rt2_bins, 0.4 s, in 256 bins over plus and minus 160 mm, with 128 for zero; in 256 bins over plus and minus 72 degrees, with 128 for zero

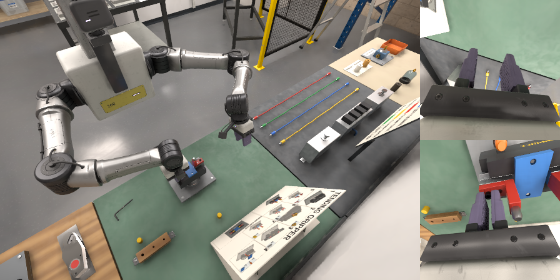R 528 10 131, 0 0 -100, 1 100 0, 9. L 580 311 196, 32 4 -95, -94 8 -32, 38. Base. Camera 893 -89 868, -47 34 -81, 59 81 0

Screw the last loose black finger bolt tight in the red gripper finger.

0 124 121 128 128 128 40 255 128 128 128 128 128 128 153 128 128 128
